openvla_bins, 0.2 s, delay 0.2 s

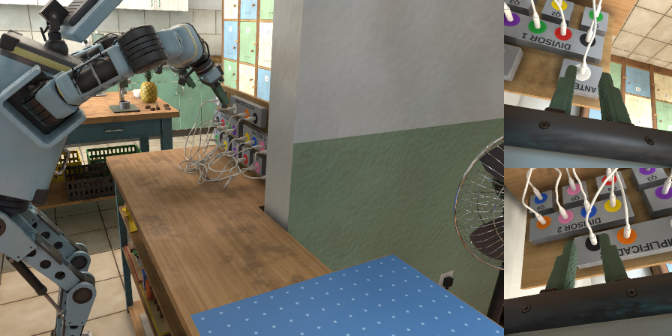R -97 -235 1373, 46 72 53, -44 -33 83, 28. L -255 -351 1672, 48 70 53, -47 -31 83, 28. Base. Camera 568, 3 -94 -35

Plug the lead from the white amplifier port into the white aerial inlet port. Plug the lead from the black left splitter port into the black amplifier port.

120 128 124 128 128 128 64 120 128 124 128 128 128 64 128 128 128
